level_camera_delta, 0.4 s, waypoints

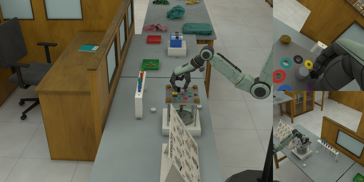R 226 915 1661, -7 100 1, -96 -7 26, 26, tips 19 32 149, 31 77 150, 8 77 150, -13 49 79. Base. Camera 1151, -1 49 87, 100 3 0

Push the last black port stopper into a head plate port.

R499482500500500500496t500503500i500500500m500500500r500500499 B500500500
